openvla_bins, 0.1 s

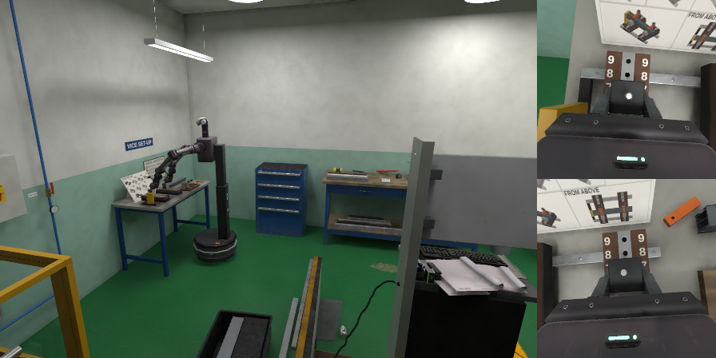R -1203 77 3447, -49 80 33, 25 -24 94, 48. L -1269 139 3202, -48 81 34, 25 -24 94, 48. Base. Camera 1052, 0 -97 -25

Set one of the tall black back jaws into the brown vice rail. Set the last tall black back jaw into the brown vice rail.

128 127 127 128 128 128 88 128 127 128 128 128 128 88 128 128 128
